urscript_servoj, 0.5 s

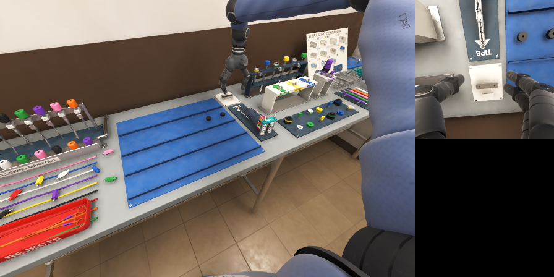R joints 118 32 -131 74 -73 30 35, 926 -371 95, -1 0 -100, -4 100 0, 86, tips 0 -55 176, 15 54 178, -15 53 178. Torso joints 602. Base. Head -14 44. Camera 137 -26 537, 69 -17 -70, -24 -97 0
servoj([2.0672, 0.5535, -2.2816, 1.2881, -1.2746, 0.5207, 0.6185])
rq_move(111)
set_thumb([0.000, -0.055, 0.176])
set_index([0.015, 0.054, 0.178])
set_middle([-0.015, 0.053, 0.178])
set_torso([0.602])
set_base([0.000, 0.000, 0.0000])
set_head([-0.2456, 0.7705])

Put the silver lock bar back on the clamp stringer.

servoj([1.9756, 0.4477, -2.3117, 1.0921, -1.2335, 0.5630, 0.5579])
set_base([0.000, 0.000, -0.0008])
set_head([-0.2437, 0.7706])
